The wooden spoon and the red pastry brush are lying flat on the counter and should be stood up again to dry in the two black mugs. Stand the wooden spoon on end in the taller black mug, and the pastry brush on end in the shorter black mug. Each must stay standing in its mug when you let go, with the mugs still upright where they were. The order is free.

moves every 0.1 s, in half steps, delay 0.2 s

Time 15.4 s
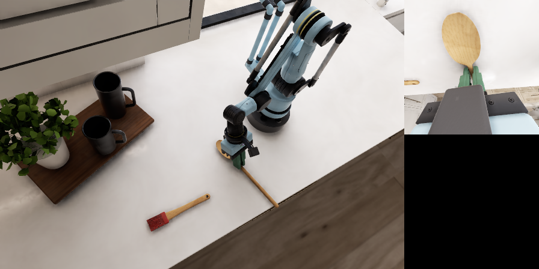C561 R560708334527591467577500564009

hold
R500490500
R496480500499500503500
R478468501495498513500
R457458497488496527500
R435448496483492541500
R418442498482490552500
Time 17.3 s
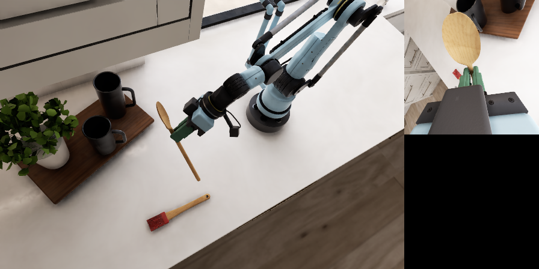C561 R498659335435574485511529595009

R429406499571488540500
R434402504572490538500
R431402513572492538500
R428414521569494537500
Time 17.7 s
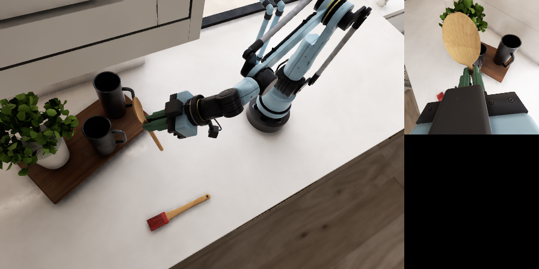C561 R482640335416552511500479598009

R426446531560494532500
R428480535549496526500
R447502528532496516500
R471510518515498509500
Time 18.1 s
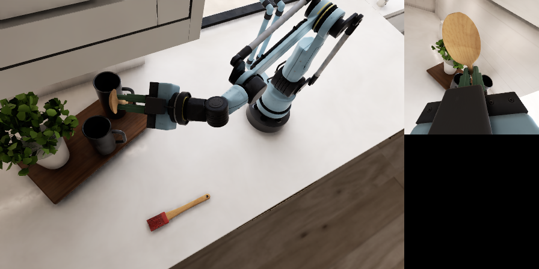C561 R467625340406522525506438578009

R487510510504498505500
hold
R500502500
hold
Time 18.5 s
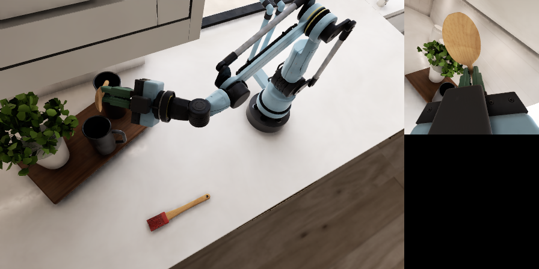C561 R461627343404513525509430571009

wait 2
R494502511497500497500
R489504525490500493500
R485506544481500491500
R480510557475500487500
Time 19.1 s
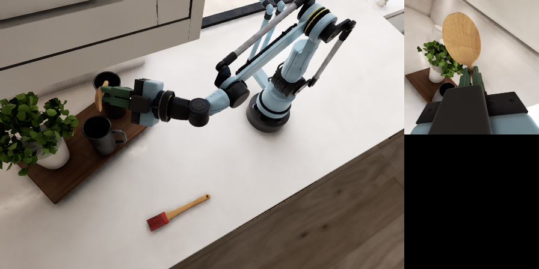C561 R460627345404515525508432573009

R476516559471500485500
R476522555468502484500
R477526552468502484500
R479532551468500484500
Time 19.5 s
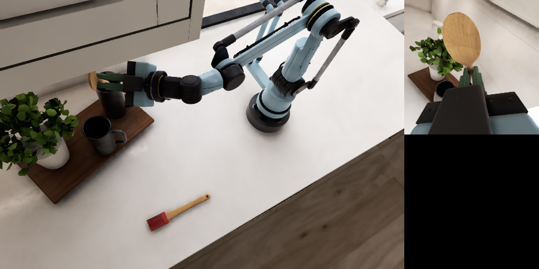C561 R456630356406528521502446584009

R480538548468500484500
R479542547468500484500
R480548542470500483500
R481554540470500483500
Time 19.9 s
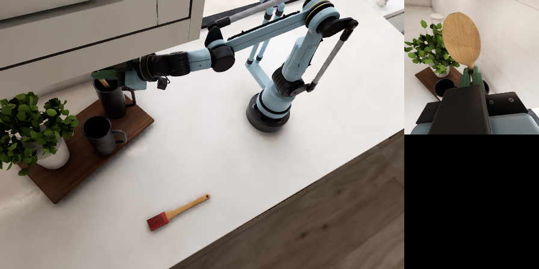C561 R451637367411544513497467594009

R483556534471500485500
R484554532475500487500
R487546525480500489500
R493536519485502491500
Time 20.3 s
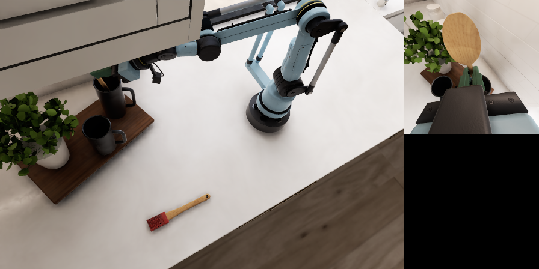C561 R447648375417555502495488599009

R496524511490502493500
R497514508494500496536
R499506503
R501502502
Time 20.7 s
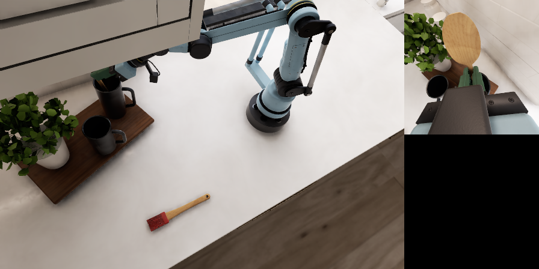C561 R445655378420560497495499600009

hold
R500500500
hold
hold
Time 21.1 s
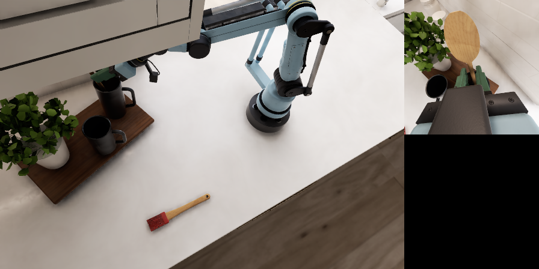C561 R445656379420560496495499600036

hold
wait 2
R513494501
R528486498
R550482484503498497500
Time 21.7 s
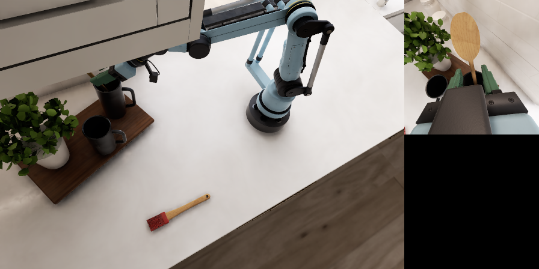C561 R447655379420560496495499600045

R566484466506494493500
R570496442510492489500
R564508423511490486520
R555520412511488486500
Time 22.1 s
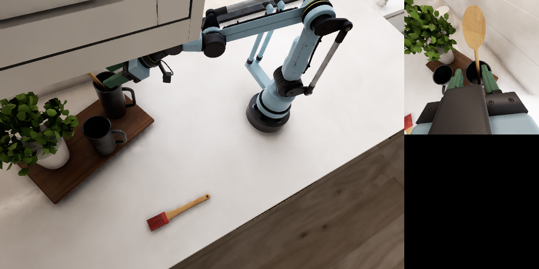C561 R459653372423564496491495600045

R549528410509488485500
R547534409509488485500
R543538410507488486500
R540542409506490484500
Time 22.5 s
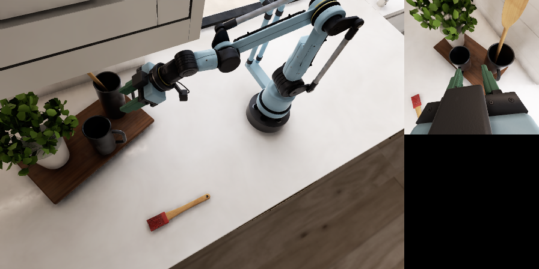C561 R471659350431572495481489598065

R539544410507490481500
R539546410509490481500
R539548412508490479500
R539550412506490475500
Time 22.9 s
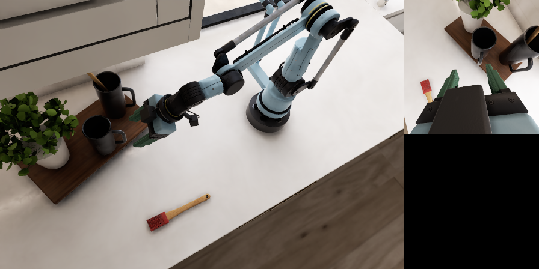C561 R478667334440580495474486596065

R539552412506490473500
R538554415507492471500
R538554415507492466500
R537556417509492461500
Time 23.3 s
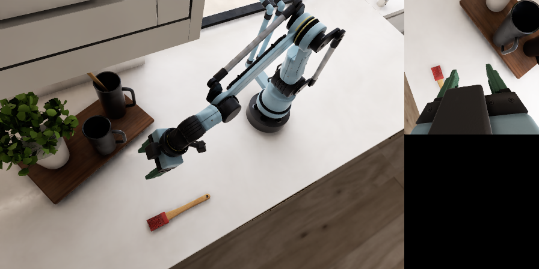C561 R488680313459591497464487593065

R537560422508492459500
R535562427507494457500
R530558436506494460500
R523550450504494465500
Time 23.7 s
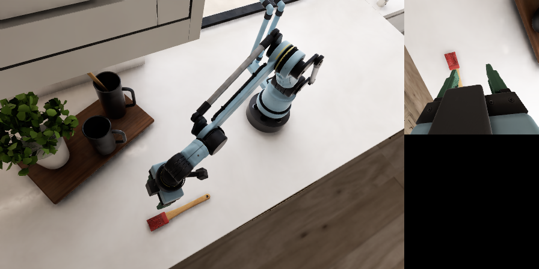C561 R496692297488599501457493590065

R518544461503496472500
R513532475502498479500
R507518486501498488500
R502508495
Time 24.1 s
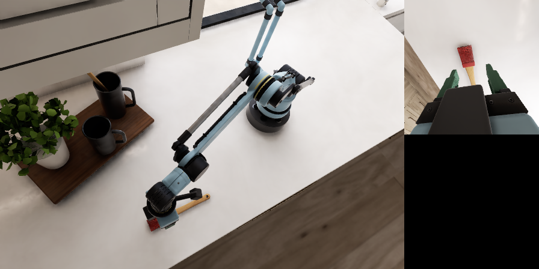C561 R499700290505600504454499589065

R501502497499500498500
R500500500
hold
hold
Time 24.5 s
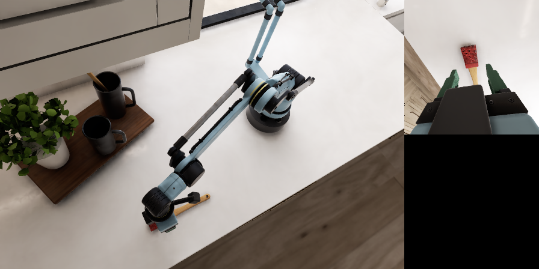C561 R499701289508600504454500589065

hold
R500514500
R499528498500500500489
R499534498
R500532500
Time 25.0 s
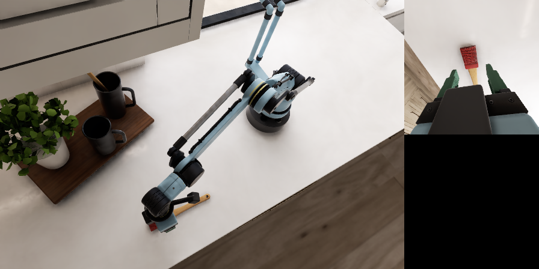C561 R499704289508600504454500589065

R501526502
R501516502
R500508500
hold
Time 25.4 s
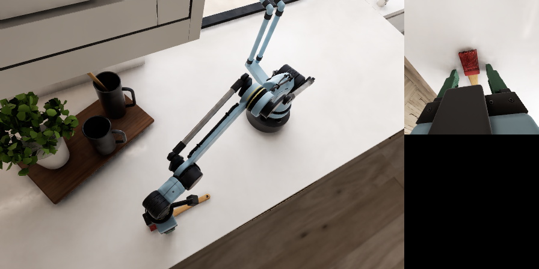C561 R499709289508600504454500589065

hold
R502500499500500500460
R500500500500500500460
R500500500500500500460
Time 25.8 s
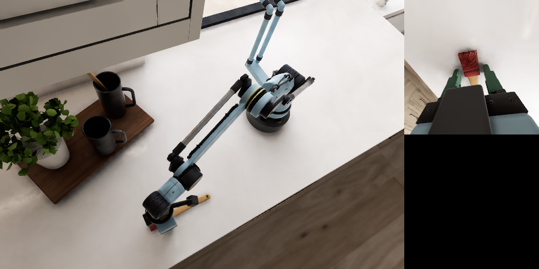C561 R499710289508600504454500589036

hold
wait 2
R498486501501500502500
R495468504501500506500
R484442514505502522500
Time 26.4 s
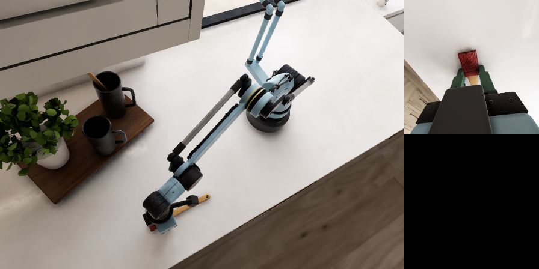C561 R499708290507600504454499589035

R469422525509504540500
R460410533510504551500
R456404538507504554500
R455404540504504553500
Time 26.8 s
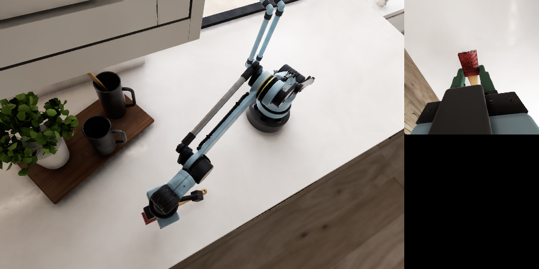C561 R492691295478597510459482589035

R453404541502504549500
R453404541502504548500
R453406541498504545500
R451408542497504543500
